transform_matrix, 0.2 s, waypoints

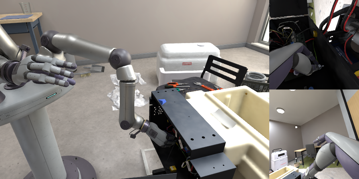R 492 -20 1009, 69 61 -38, 68 -39 61, 106, tips 16 -12 136, 28 115 137, 6 116 138, -18 116 134. L 624 383 531, 42 76 -50, -88 47 -2, 0, tips 17 -44 136, 23 -56 138, 5 -33 81, -11 -28 70. Camera 903 -266 1216, -54 68 -49, 79 61 -3
right matrix: -0.228 0.684 0.693 0.492 0.684 -0.395 0.614 -0.020 0.693 0.614 -0.377 1.009; gripper: 0.106; thumb: 0.016 -0.012 0.136; index: 0.028 0.115 0.137; middle: 0.006 0.116 0.138; ring: -0.018 0.116 0.134
left matrix: -0.222 -0.880 0.419 0.624 -0.444 0.474 0.760 0.383 -0.868 -0.017 -0.496 0.531; gripper: 0.000; thumb: 0.017 -0.044 0.136; index: 0.023 -0.056 0.138; middle: 0.005 -0.033 0.081; ring: -0.011 -0.028 0.070

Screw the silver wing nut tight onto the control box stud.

right matrix: -0.228 0.684 0.693 0.492 0.683 -0.395 0.614 -0.020 0.694 0.614 -0.377 1.009
left matrix: -0.322 -0.874 0.363 0.626 -0.364 0.469 0.805 0.383 -0.874 0.127 -0.469 0.530; thumb: 0.021 -0.060 0.131; index: 0.022 -0.042 0.131; middle: 0.005 -0.032 0.078; ring: -0.011 -0.028 0.071
